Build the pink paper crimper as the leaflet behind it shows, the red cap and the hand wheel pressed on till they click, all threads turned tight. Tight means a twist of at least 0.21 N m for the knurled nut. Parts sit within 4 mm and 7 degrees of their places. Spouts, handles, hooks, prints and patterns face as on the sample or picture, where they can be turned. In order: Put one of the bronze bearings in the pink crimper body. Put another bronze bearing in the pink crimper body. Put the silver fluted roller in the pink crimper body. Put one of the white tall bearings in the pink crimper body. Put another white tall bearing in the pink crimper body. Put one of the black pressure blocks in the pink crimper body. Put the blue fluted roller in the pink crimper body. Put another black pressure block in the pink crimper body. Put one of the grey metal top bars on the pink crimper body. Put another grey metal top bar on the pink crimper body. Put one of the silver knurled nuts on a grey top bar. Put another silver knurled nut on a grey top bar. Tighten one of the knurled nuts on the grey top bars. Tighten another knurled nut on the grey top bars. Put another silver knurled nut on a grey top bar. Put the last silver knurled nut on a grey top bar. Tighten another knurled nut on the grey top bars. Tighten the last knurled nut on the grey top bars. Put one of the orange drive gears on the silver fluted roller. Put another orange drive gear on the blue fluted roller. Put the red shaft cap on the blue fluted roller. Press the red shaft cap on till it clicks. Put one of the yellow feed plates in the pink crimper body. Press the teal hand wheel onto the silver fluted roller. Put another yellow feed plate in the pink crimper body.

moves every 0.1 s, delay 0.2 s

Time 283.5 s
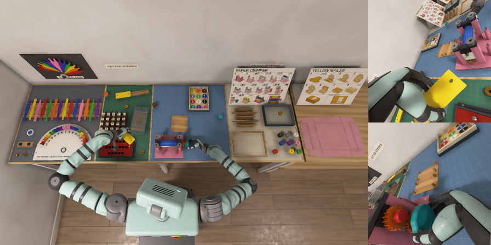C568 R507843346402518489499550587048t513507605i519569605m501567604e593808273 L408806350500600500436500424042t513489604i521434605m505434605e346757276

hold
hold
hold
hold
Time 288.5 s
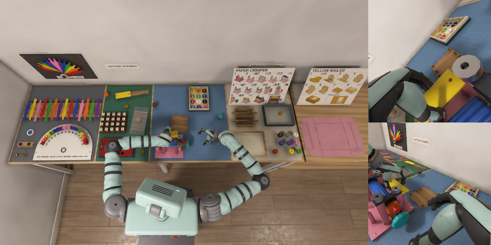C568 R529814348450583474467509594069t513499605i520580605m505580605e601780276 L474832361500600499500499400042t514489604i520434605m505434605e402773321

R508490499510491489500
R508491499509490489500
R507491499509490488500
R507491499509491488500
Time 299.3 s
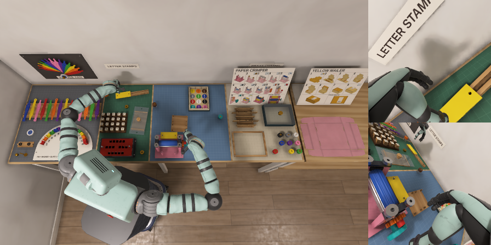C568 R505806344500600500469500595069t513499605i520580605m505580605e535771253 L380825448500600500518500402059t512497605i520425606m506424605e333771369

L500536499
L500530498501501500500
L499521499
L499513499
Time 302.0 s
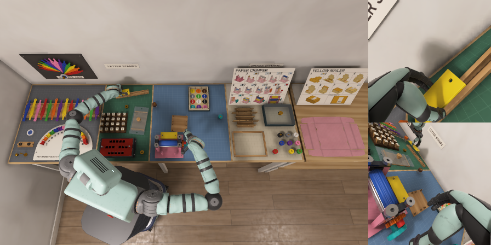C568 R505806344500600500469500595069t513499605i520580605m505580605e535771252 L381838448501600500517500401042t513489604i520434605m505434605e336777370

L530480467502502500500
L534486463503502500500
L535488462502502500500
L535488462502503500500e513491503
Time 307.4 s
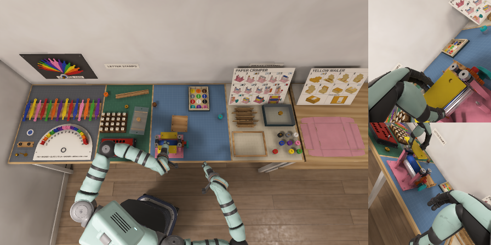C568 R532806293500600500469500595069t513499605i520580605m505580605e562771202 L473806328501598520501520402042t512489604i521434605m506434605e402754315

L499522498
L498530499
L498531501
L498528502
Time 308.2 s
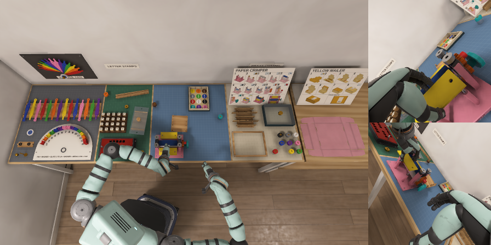C568 R532806293500600500469500595069t513499605i520580605m505580605e562771202 L473825329500598520501520402042t512489604i521434605m506434605e403767316

L498506502
hold
hold
hold
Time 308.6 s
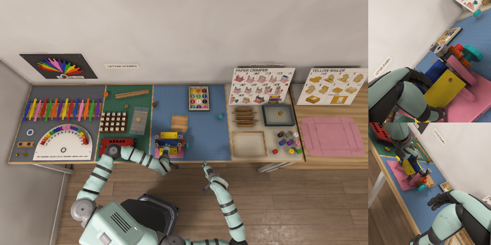C568 R532806293500600500469500595069t513499605i520580605m505580605e562771202 L473832331500598520501520402042t513489604i520434605m505434605e403771316

L499500499500501501500
L499502498501503501500
L499503498501503501500
L499503499
L499503499
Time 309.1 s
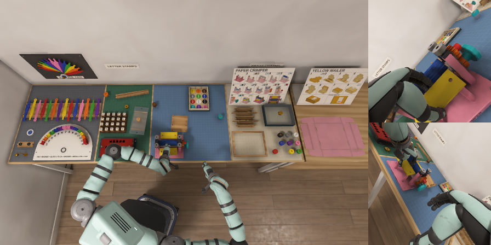C568 R532806293500600500469500595069t513499605i520580605m505580605e562771202 L473832331500598521498521402042t513489604i520434605m505434605e403772316

L499503499t500478496i499510499m500510498
L499504500
L499504500
L498504499
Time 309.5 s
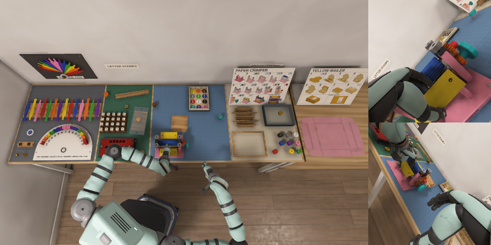C568 R532806293500600500469500595069t513499605i520580605m505580605e562771202 L473834330499598521497521402042t513489604i520434605m505434605e403773315

L498504500
L499502500
L499498499
hold
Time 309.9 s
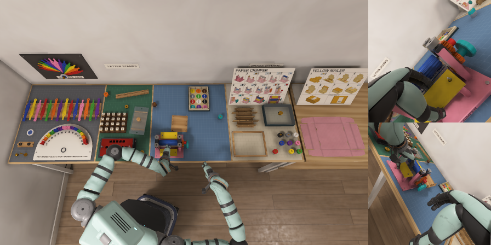C568 R532806293500600500469500595069t513499605i520580605m505580605e562771202 L473836330499598521497521402042t513489604i520434605m505434605e404775315

L499499500
hold
hold
hold
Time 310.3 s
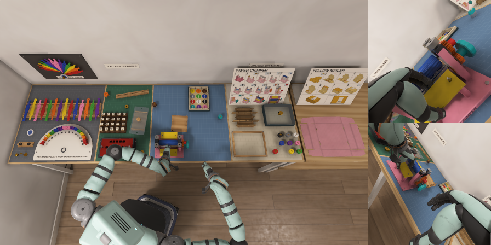C568 R532806293500600500469500595069t513499605i520580605m505580605e562771202 L473836330499598521497521402042t513489604i520434606m505434605e404774315

Lt500483497i500509499m500508498
L499500500t500493500i500503500m500503500
Lt500501500i500499500m500499500
L499499500t500501500i500499500
L499497500t500501500i500498500m500498500
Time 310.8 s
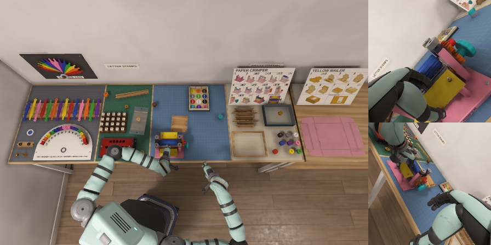C568 R532806293500600500469500595069t513499605i520580605m505580605e562771202 L473836330499598521497521402043t513490604i520433606m505434605e404775315

L499494500t500502500i500498500m500497500
L499488498t500504500i500495500m500494500
L498482497i500496500m500492500
L498474496t500502500
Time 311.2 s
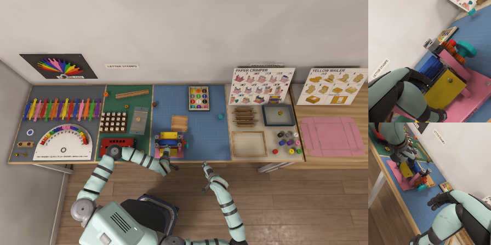C568 R532806293500600500469500595069t513499605i520580605m505580605e562771202 L473836330499598521497521402047t513492605i520431606m505433606e404774315

L498466496t500502500i500497500m500496500
L495458495t500503500i500496500m500497500
L490454493
L480456487
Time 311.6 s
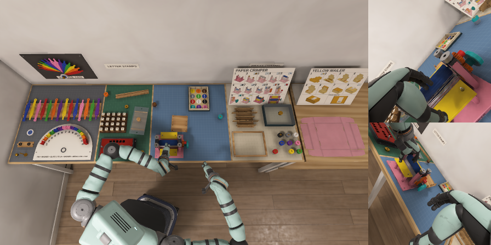C568 R532806293500600500469500595069t513499605i520580605m505580605e562771202 L473823329500598521497521402057t513496605i520426606m505425606e402767316

L471461482
L469465481
L472469482
L479477486
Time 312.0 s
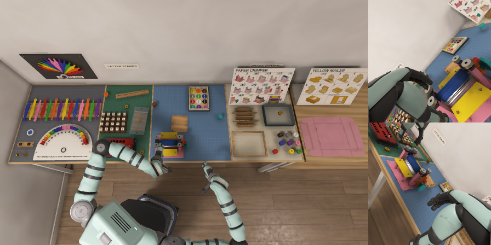C568 R532806293500600500469500595069t513499605i520580605m505580605e562771202 L464804323500598521497521402061t513497605i520424606m505424606e396752316

L486485491
L492492496
hold
hold
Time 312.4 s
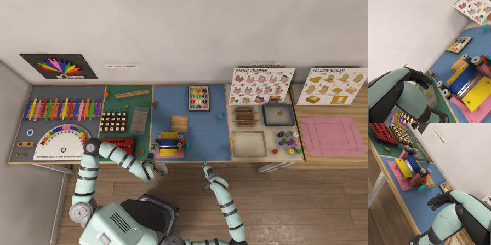C568 R532806293500600500469500595069t513499605i520580605m505580605e562771202 L456796318500598521497521402061t513497605i520424606m505424606e389741315

hold
hold
hold
hold
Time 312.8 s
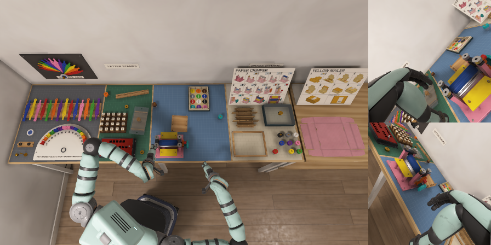C568 R532806293500600500469500595069t513499605i520580605m505580605e562771202 L456796318500598521497521402061t513497605i520424606m505424606e388740315

hold
hold
hold
hold
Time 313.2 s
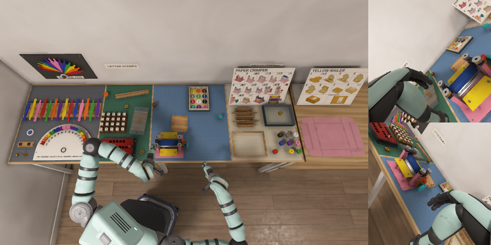C568 R532806293500600500469500595069t513499605i520580605m505580605e562771202 L456796318499598521497521402061t513497605i520424606m505424606e388740314

done
